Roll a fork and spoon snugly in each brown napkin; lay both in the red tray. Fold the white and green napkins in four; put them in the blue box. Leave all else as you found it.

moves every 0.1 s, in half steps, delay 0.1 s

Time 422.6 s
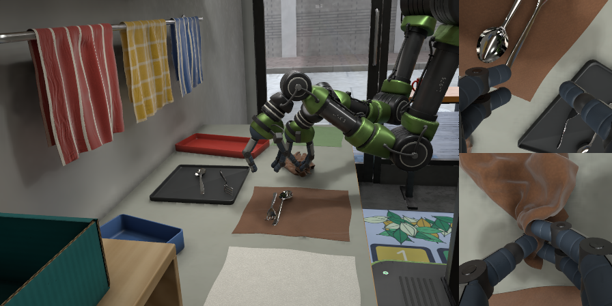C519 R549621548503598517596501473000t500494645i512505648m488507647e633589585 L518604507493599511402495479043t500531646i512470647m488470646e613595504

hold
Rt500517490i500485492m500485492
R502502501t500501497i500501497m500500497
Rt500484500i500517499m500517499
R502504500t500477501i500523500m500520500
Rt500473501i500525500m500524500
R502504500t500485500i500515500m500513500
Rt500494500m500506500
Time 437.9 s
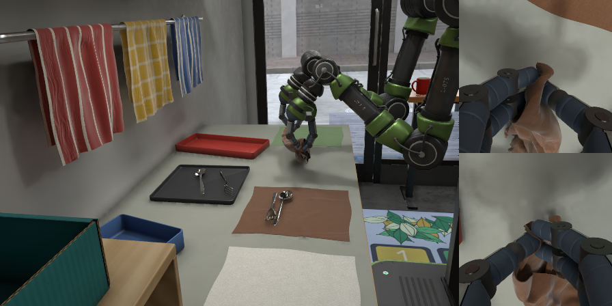C519 R551603599500600500597500476000t500495646i512505647m488505647e641595606 L550604544499600500400499499000t500506646i512494647m488494647e628597509

hold
R501502506 L502500500
L501500498
R502502508 L501500496
R502502508 L501502496
R502502510 L501502496
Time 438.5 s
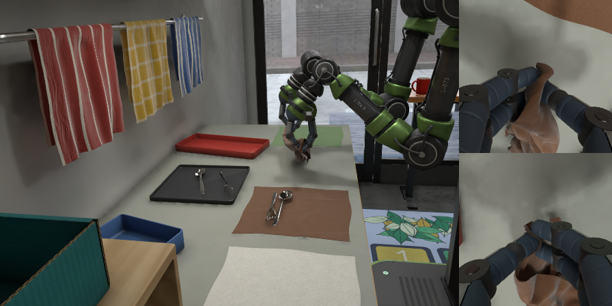C519 R551603599500600500597500476000t500495646i512505647m488505647e641595606 L549604543499600500400499499000t500506646i512494647m488494647e628597509

R502502510 L503502495
L503500495
R502500508 L503500495
R502500508 L501500496
R502502510 L501500496
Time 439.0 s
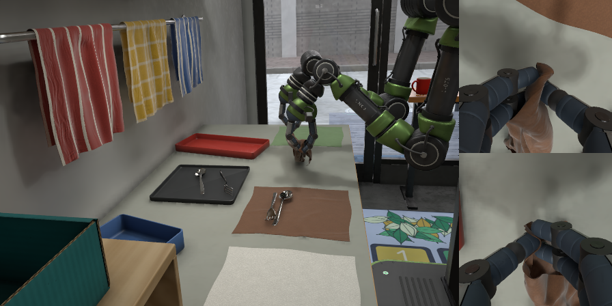C519 R551603601500600500597500476000t500495646i512505647m488505647e641595607 L550604542499600500400499499000t500506646i512494647m488494647e629597508

R502502510 L501500496
hold
L502502500
hold
hold
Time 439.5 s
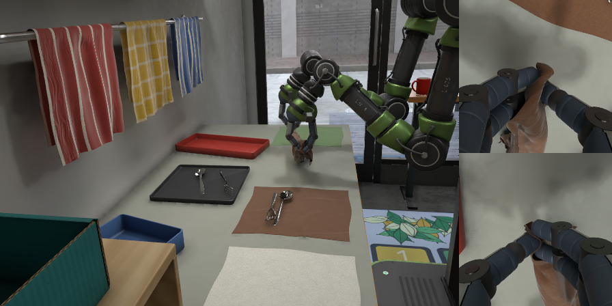C519 R551603602500600500597500476000t500495646i512505647m488505647e642595607 L549604541499600500400499499000t500506646i512494647m488494647e629597508

R503502503 L502500501
hold
R501502506
L502500500
R501500506
R503500505 L501502498
R503502505 L501502498
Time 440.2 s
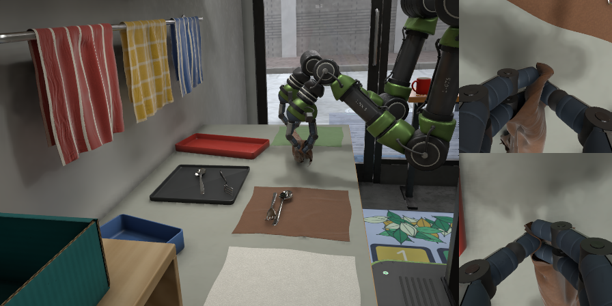C519 R551603602500600500597500476000t500495646i512505647m488505647e642595607 L549604541499600500400499499000t500506646i512494647m488494647e629597508

R503502505
R501502506 L503500497
R501502506
R501502506 L501502498
R503502505 L501502498
